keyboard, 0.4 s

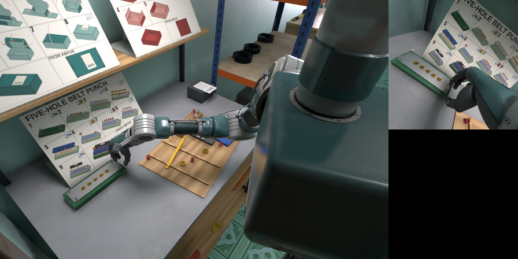R -255 650 564, -10 99 -7, -84 -4 54, 28, tips 16 25 124, 24 69 126, 7 68 125, -10 40 66, -22 39 59. Base. Camera 736, 2 66 75, 100 -3 0

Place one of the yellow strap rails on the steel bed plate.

> d83 f1 w48 i2 q5 l2 x9 thumb 0 4 0 index 0 -1 0 middle 0 -1 0 ring 0 0 1 little 0 0 1
